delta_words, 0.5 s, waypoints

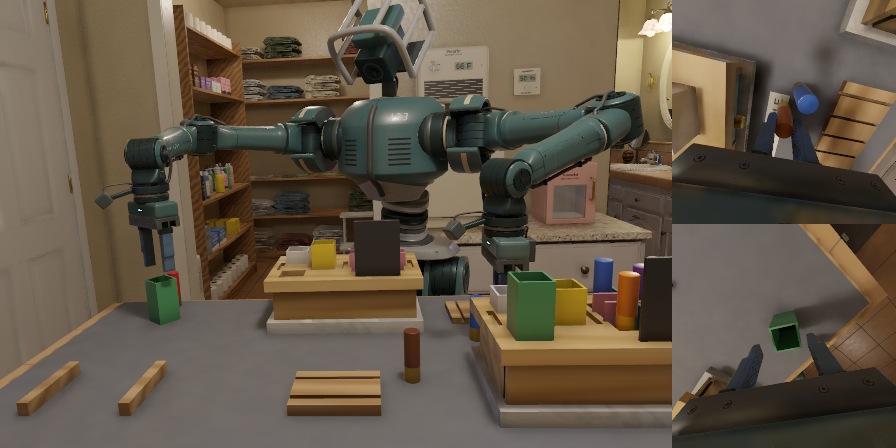R -356 237 933, 1 100 -1, -74 1 67, 62. L 258 291 765, 0 100 1, 7 -1 100, 21. Base. Camera 365, -1 18 98, 100 4 0

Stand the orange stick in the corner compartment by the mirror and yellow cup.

L left 10 up 95 away 6 close 20
